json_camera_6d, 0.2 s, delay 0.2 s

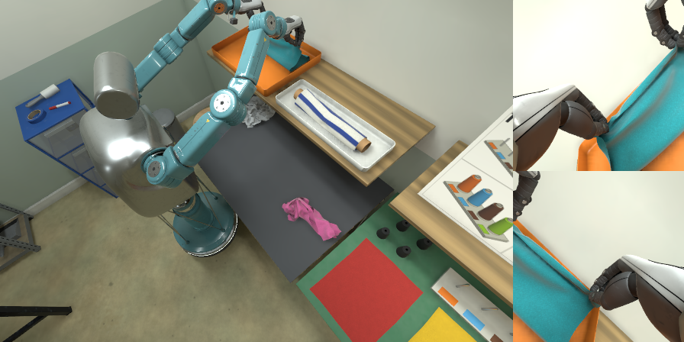R 153 -495 924, 38 25 89, 65 -76 -7, 0, tips 16 42 123, 20 54 124, 4 48 125. L 25 -629 1028, 44 28 85, -75 63 18, 0, tips 14 -37 125, 18 -50 125, 4 -48 126. Base. Camera 1073, -13 -49 -86
{"right": {"position": [0.153, -0.495, 0.924], "rotation": [-0.658, -0.602, 0.453, 0.648, -0.758, -0.066], "gripper": 0.000, "thumb": [0.016, 0.042, 0.123], "index": [0.020, 0.054, 0.124], "middle": [0.004, 0.048, 0.125]}, "left": {"position": [0.025, -0.629, 1.028], "rotation": [0.488, 0.720, -0.493, -0.752, 0.634, 0.181], "gripper": 0.000, "thumb": [0.014, -0.037, 0.125], "index": [0.018, -0.050, 0.125], "middle": [0.004, -0.048, 0.126]}, "base": [0.000, 0.000, 0.000]}

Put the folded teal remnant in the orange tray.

{"right": {"position": [0.142, -0.490, 0.916], "rotation": [-0.665, -0.597, 0.449, 0.643, -0.763, -0.061], "gripper": 0.000, "thumb": [0.018, 0.064, 0.113], "index": [0.020, 0.040, 0.118], "middle": [0.005, 0.041, 0.121]}, "left": {"position": [0.017, -0.626, 1.022], "rotation": [0.508, 0.710, -0.488, -0.753, 0.641, 0.149], "gripper": 0.000, "thumb": [0.017, -0.060, 0.116], "index": [0.020, -0.035, 0.119], "middle": [0.005, -0.039, 0.122]}, "base": [0.000, 0.000, 0.000]}
